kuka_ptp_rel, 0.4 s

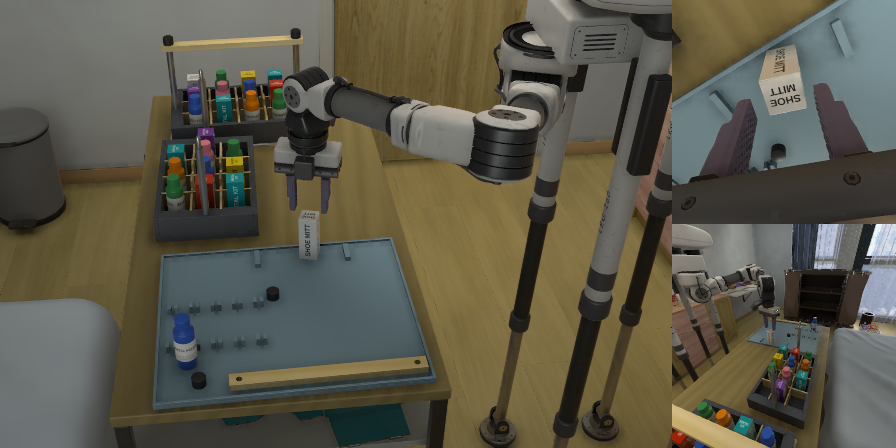R joints -69 103 89 122 -102 -84 -126, 646 55 119, 0 0 -100, -96 28 0, 46. Torso joints 629. Base. Camera 747 1297 959, -10 -81 -58, -99 12 0

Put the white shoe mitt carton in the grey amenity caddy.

PTP_REL {A1 0.39, A2 -2.10, A3 3.12, A4 0.50, A5 3.47, A6 1.60, A7 -0.65}
